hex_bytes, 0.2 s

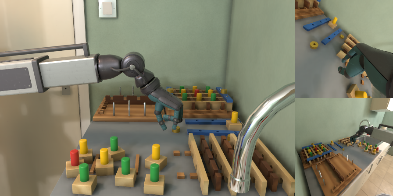R 72 341 821, 0 100 0, 100 0 -1, 3, tips 15 32 122, 16 64 122, 6 36 87, -9 31 78, -19 32 70. Base. Camera 1338, 0 29 96, 100 -1 0

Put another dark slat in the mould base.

8087F87FA800800800F7D80080080080080080080080080080080080080080080080B7EF800
